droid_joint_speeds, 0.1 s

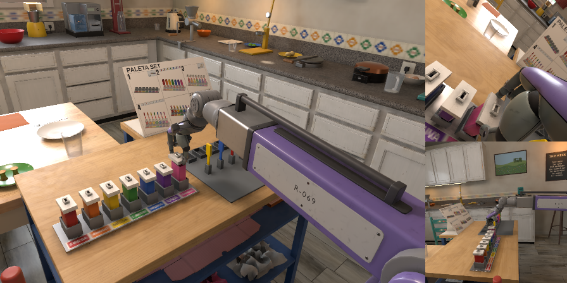R joints 5 94 93 5 -57 -7, 731 -29 115, 0 1 -100, 100 1 0, 25, tips 15 16 122, 15 81 123, 7 32 70, -8 29 64, -17 31 56. Torso joints 637. Base. Camera 39 409 589, 68 -57 -46, -62 -78 4

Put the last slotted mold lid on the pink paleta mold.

[0.01, 0.00, -0.003, 0.01, 0.00, -0.01, 0.89, 0.000, 0.000, 0.000, 0.000, 0.000, 0.000, 0.000, 0.000, 0.000, 0.000, 0.000, 0.000, 0.000, 0.000, 0.000, -0.001, 0.000, 0.000, 0.00]
